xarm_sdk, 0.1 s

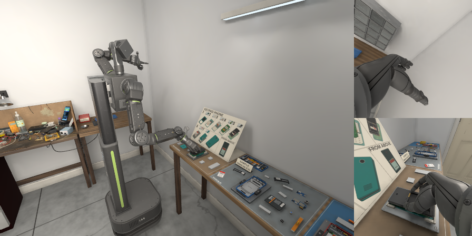R 424 -415 804, 62 0 -79, -1 -100 -1, 20, tips 13 17 104, 13 61 105, 6 37 55, -8 35 49, -18 34 44. L 420 444 1371, 96 17 -22, 23 -92 31, 81, tips 13 10 103, 18 -89 104, 3 -90 105, -11 -90 102, -24 -88 86. Base. Camera -243 -1222 1439, 49 80 -35, 84 -53 -3
right.set_servo_cartesian([423.7, -414.9, 804.2, -179.4, -38.1, -1.0])
right.set_gripper_position(210)
right.move_thumb(12.6, 16.7, 104.0)
right.move_index(13.1, 61.1, 104.7)
right.move_middle(5.5, 37.4, 54.6)
right.move_ring(-8.1, 35.1, 48.6)
right.move_little(-18.4, 34.4, 44.0)
left.set_servo_cartesian([419.7, 444.5, 1371.3, 125.5, -67.9, 66.6])
left.set_gripper_position(850)
left.move_thumb(12.7, 10.3, 103.3)
left.move_index(17.7, -89.0, 104.3)
left.move_middle(3.3, -89.5, 105.3)
left.move_ring(-10.5, -90.1, 102.1)
left.move_little(-23.6, -87.9, 85.7)
base.move(0.0, 0.0, 0.0)

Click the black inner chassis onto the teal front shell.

right.set_servo_cartesian([423.5, -414.9, 804.1, -179.4, -38.0, -1.0])
right.set_gripper_position(48)
right.move_thumb(12.6, 20.1, 103.4)
right.move_index(13.3, 57.9, 104.1)
right.move_middle(5.5, 37.5, 55.0)
right.move_ring(-8.2, 35.0, 48.7)
right.move_little(-17.3, 34.2, 45.3)
left.set_servo_cartesian([419.8, 444.7, 1371.2, 125.5, -67.8, 66.6])
base.move(0.0, -0.2, 0.0)
